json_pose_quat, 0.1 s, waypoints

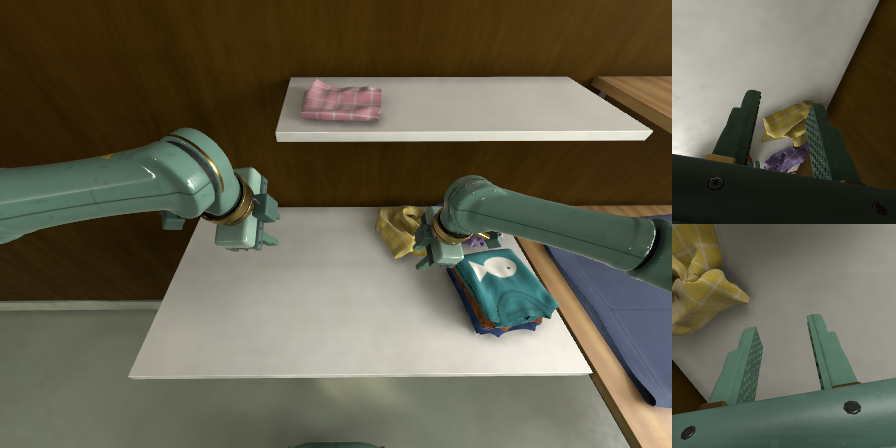R 492 -189 887, 20 14 -97, -98 0 -20, 37. L 453 115 1026, 41 -20 -89, 91 0 42, 37. Base. Head 0 48. Camera 141 0 1383, 67 0 -74, 0 -100 0
{"right": {"position": [0.492, -0.189, 0.887], "rotation": [0.122, -0.706, 0.697, -0.023], "gripper": 0.037}, "left": {"position": [0.453, 0.115, 1.026], "rotation": [0.223, 0.702, 0.671, 0.082], "gripper": 0.037}, "base": [0.000, 0.000, 0.000], "head": [0.002, 0.836]}

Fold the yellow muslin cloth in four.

{"right": {"position": [0.529, -0.224, 0.842], "rotation": [0.089, -0.707, 0.702, -0.011]}, "left": {"position": [0.453, 0.115, 1.025]}, "head": [-0.002, 0.836]}
